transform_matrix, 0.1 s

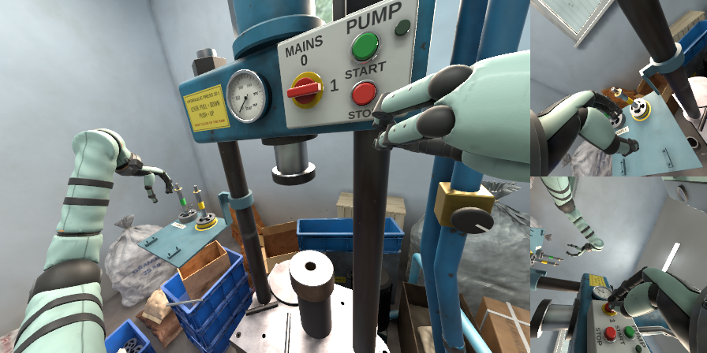R 373 92 1273, 68 69 -23, -52 68 52, 0, tips 11 35 104, 18 42 105, 4 42 105. L 326 671 1123, 0 0 -100, -86 -52 0, 50, tips 13 -8 105, 17 -71 105, 3 -70 105. Base. Head 43 10. Camera 196 66 1310, 66 67 -34, 66 -73 -16
right matrix: -0.515 -0.517 0.683 0.373 0.239 0.679 0.694 0.092 -0.823 0.521 -0.226 1.273; gripper: 0.000; thumb: 0.011 0.035 0.104; index: 0.018 0.042 0.105; middle: 0.004 0.042 0.105
left matrix: 0.518 -0.856 -0.002 0.326 -0.856 -0.518 -0.004 0.671 0.002 0.004 -1.000 1.123; gripper: 0.050; thumb: 0.013 -0.008 0.105; index: 0.017 -0.071 0.105; middle: 0.003 -0.070 0.105
base: 0.000 0.000 0.000
head: 0.754 0.168

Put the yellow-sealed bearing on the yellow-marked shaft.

done
